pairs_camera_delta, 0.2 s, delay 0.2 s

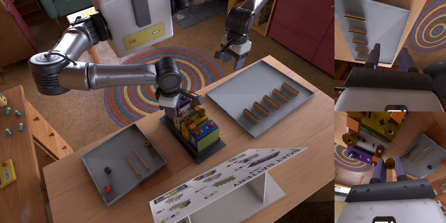R 18 -7 792, 9 61 79, -27 78 -57, 24. L 254 -192 864, 10 61 79, -56 -62 55, 47. Base. Camera 799, -10 -61 -79

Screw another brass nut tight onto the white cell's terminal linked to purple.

R: position x=+23 y=-12 z=+14 rotation rx=-0.4 ry=-5.4 rz=-7.7 grip=-24 | L: position x=+0 y=+0 z=+0 | base forward=+0 left=+0 turn_left=+0.0
